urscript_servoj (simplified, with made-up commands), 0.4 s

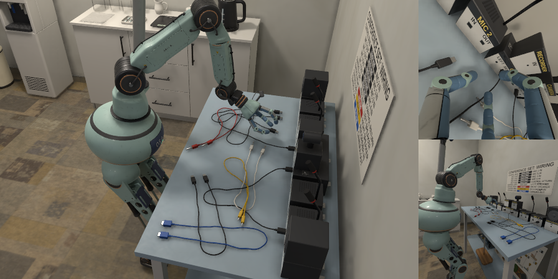R joints -27 41 124 41 -53 51, 535 147 86, 84 -14 -53, 11 -90 41, 46, tips 0 -31 146, 27 16 147, -26 15 146. Torso joints 286. Base. Camera 596 -1158 1027, -20 76 -62, 97 25 0
servoj([-0.4669, 0.7214, 2.1586, 0.7158, -0.9294, 0.8975])
rq_move(173)
set_thumb([0.000, -0.031, 0.146])
set_index([0.027, 0.016, 0.147])
set_middle([-0.026, 0.015, 0.146])
set_torso([0.286])
set_base([0.000, 0.000, 0.0000])

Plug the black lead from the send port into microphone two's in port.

servoj([-0.6982, 0.7522, 2.0327, 1.2154, -0.9191, 0.7111])
rq_move(174)
set_middle([-0.027, 0.015, 0.146])
